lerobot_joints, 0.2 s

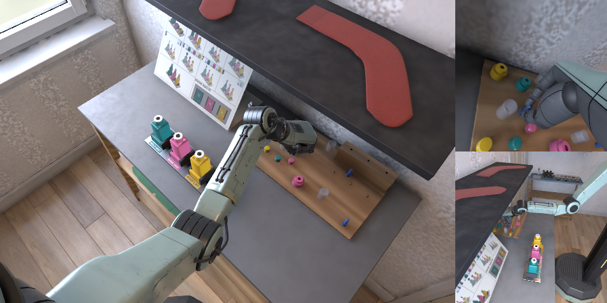R joints -30 30 67 -32 -69 51, 725 266 45, 9 -3 -100, 95 -30 9, 0, tips 20 43 149, 22 68 151, 8 52 90, -13 49 79. Torso joints 694. Base. Camera 237 -91 888, 30 46 -83, 83 -56 -1
{"j1.pos": -30.0, "j2.pos": 30.3, "j3.pos": 67.0, "j4.pos": -31.9, "j5.pos": -69.1, "j6.pos": 51.3, "grip.pos": 0, "thumb_x.pos": 19.6, "thumb_y.pos": 42.9, "thumb_z.pos": 149.0, "index_x.pos": 21.8, "index_y.pos": 68.4, "index_z.pos": 150.6, "middle_x.pos": 8.3, "middle_y.pos": 52.2, "middle_z.pos": 89.7, "ring_x.pos": -13.2, "ring_y.pos": 48.5, "ring_z.pos": 79.4, "t1.pos": 694.1, "forward.pos": 0.0, "left.pos": 0.0, "turn_left.pos": 0.0}

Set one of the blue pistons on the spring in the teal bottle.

{"j1.pos": -30.0, "j2.pos": 30.3, "j3.pos": 66.9, "j4.pos": -31.9, "j5.pos": -69.1, "j6.pos": 51.3, "grip.pos": 0, "thumb_x.pos": 19.6, "thumb_y.pos": 43.9, "thumb_z.pos": 149.0, "index_x.pos": 21.8, "index_y.pos": 64.4, "index_z.pos": 150.6, "middle_x.pos": 8.3, "middle_y.pos": 52.1, "middle_z.pos": 89.7, "ring_x.pos": -13.1, "ring_y.pos": 48.6, "ring_z.pos": 79.2, "t1.pos": 694.1, "forward.pos": 0.0, "left.pos": 0.0, "turn_left.pos": 0.0}
